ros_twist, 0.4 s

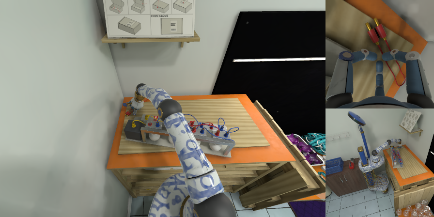R 702 323 889, 21 34 -92, 98 -7 20, 14, tips 0 -15 132, 13 8 132, -13 7 132. Base. Head -3 46. Camera 21 147 1597, 70 -4 -72, -5 -100 0

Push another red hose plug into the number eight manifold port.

twist: {linear: {x: -0.007, y: 0.038, z: 0.008}, angular: {x: -0.17, y: 0.11, z: -0.27}}
gripper: {position: 0.015}
thumb: {thumb_x: 0.000, thumb_y: 0.000, thumb_z: 0.000}
index: {index_x: 0.000, index_y: 0.000, index_z: 0.000}
middle: {middle_x: 0.000, middle_y: 0.000, middle_z: 0.000}
cmd_vel: {linear: {x: 0.000, y: 0.000}, angular: {z: 0.000}}
head: {pan: 0.00, tilt: 0.00}
